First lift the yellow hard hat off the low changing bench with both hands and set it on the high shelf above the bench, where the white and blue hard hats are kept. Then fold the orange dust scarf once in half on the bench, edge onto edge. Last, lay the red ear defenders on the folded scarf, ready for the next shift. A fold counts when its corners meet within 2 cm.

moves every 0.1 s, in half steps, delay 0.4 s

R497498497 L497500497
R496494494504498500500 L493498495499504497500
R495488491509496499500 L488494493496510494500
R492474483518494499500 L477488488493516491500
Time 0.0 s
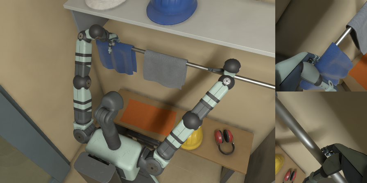C553 R598730446500600501543500590081t513490603i518589604m503590605r489590602e546727382 L453713496501600500457500410081t513510603i518411604m503411605r489410602e413718438

R490462478524490499500 L468484482490524487500
R489454474530488500500 L463484480487528484500
R489452474533488499500 L463482480487530484500
R488452473532486501500 L464482483487532484500
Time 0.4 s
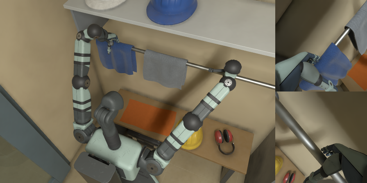C553 R598728446500600505541496591081t513490603i518589604m503590605r489590602e546726380 L452712495503600498453500412081t513510603i518411604m503411605r489410602e412718438

R488456471532484502500 L465482481487532484500
R487462469529482508500 L465482481485532483500
R482468464526480511500 L465482481485532483500
R480478461519476517500 L465484481486530481500e487512514
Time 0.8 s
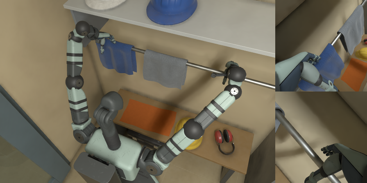C553 R596719441499596526533475591081t513490603i518589604m503590605r489590602e545722368 L445709491513598488436499423081t513510603i518411604m503411605r489410602e404719439

R475488461513474521500 L467486480486530481500e489508511
R475498461508474523500 L468490478485530483500e489506506
R473504462503476523500 L473496478484530482500e484500497
R474512463499476523500 L474504478482528481500e473500493
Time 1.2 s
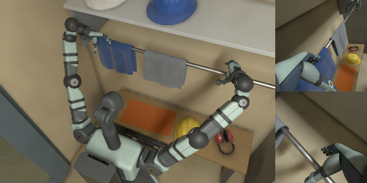C553 R593711436488589544523459588081t513490603i518589604m503590605r489590602e549722358 L438705487521594474420501440081t513510603i518411604m503411605r489410602e399721443

R474516465496476524500 L478512480480524481500e460508498
R475526468494474526500 L484526480477522482500
R477536473492474525500 L493542480475520483500
R477544477492476525500 L505562478469514485500
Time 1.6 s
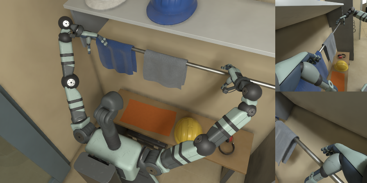C553 R588711428466583544514458590081t513490603i518589604m503590605r489590602e555728353 L433703483526587459410507458081t513510603i518411604m503411605r489410602e396723444

R478550480492478525500 L517582479466508488500
R482562481489478526500 L526598479465502490500
R484574487487478525500 L535606480466498492500
R486586492485478524500 L536606481467496495500
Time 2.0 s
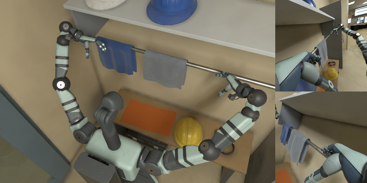C553 R582717421445577532504464593081t513490603i518589604m503590605r489590602e561734350 L431709478529575441405513470081t513510603i518411604m503411605r489410602e383726443

R488594497484478523500 L536608482467496495500
R490600498484480523500 L536606482467496495500
R489602500484480523500 L536606481466496494500
R489602500484480523500 L535606480466496492500
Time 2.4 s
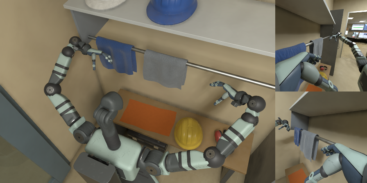C553 R578731418428567516495471596081t513490603i518589604m503590605r489590602e566743345 L437729474533556424406512468081t513510603i518411604m503411605r489410602e365740445

R489604500484482523500 L535604480466496492500
R489606500485486524500 L536604481468496493500
R493604501486490522500 L539602480470494494500
R497606503489498521500 L543602479474492495500
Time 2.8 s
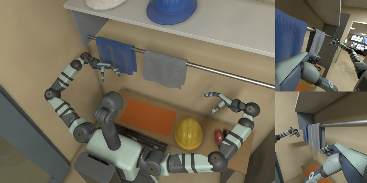C553 R576751418416554497484481597081t513490603i518589604m503590605r489590602e572754344 L445751470537535414407507463081t513510603i518411604m503411605r489410602e357759449

R498604504491506520500 L547600481477490497500
R500604504492514518500 L552596481482488497500
R504602506496522516500 L556592480486484496500
R508598508496528514500 L562586483490482498500
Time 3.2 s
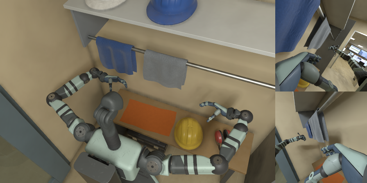C553 R574773418409538483477488597081t513490603i518589604m503590605r489590602e575766344 L453772466541512410409503459081t513510603i518411604m503411605r489410602e354771450

R509590508497532512500 L566584482494480500500
R509584508498534510500 L569580481497478501500
R508580508501534509500 L571580482499476502500
R508580506501534509500 L571578482499476502500e554542532
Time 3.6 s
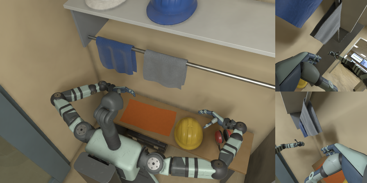C553 R575795419403525493491491599081t513490603i518589604m503590605r489590602e576775342 L465792463550500414414499450081t513510603i518411604m503411605r489410602e358777454

R508578506498534510500 L571578482499478502500e557552529
R508578508498534510500 L571578482499476502500
R508578508498534510500 L570578484500476500500
R506580507498536510500 L571578482500476500500
